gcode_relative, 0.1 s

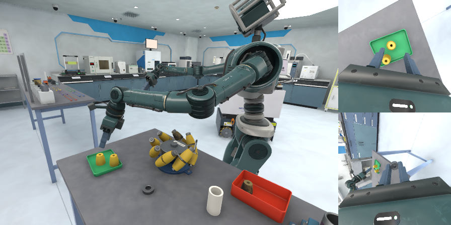R 679 -62 224, 32 64 -70, 7 -75 -65, 20. L 601 463 104, 34 13 -93, 36 -93 0, 54. Base. Camera 183 952 424, 27 -91 -31, -95 -30 3

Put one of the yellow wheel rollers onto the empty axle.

T1 G91 G1 X0.0 Y0.0 Z0.0 A0.0 B0.0 C0.0 S9.1
T2 G91 G1 X3.7 Y3.8 Z-6.9 A-0.2 B-0.1 C0.8 S53.9
